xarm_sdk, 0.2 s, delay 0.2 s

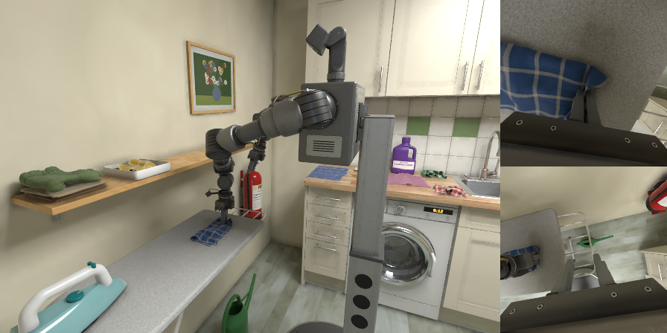R 499 -174 1101, 34 4 -94, 3 -100 -3, 36. L 526 65 893, 7 2 -100, 5 -100 -2, 2. Base. Camera -136 1072 1451, 44 -87 -23, -89 -46 -1
right.set_servo_cartesian([498.6, -173.7, 1100.9, -177.9, -20.2, 1.0])
right.set_gripper_position(278)
left.set_servo_cartesian([526.2, 64.5, 893.2, -179.0, -3.9, 2.8])
left.set_gripper_position(19)
base.move(0.0, 0.0, 0.0)

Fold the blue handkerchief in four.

right.set_servo_cartesian([499.1, -173.4, 1100.8, -177.9, -20.2, 1.0])
left.set_servo_cartesian([525.8, 81.3, 934.8, -192.7, -3.9, 2.8])
left.set_gripper_position(0)
base.move(-0.1, 0.0, 0.0)
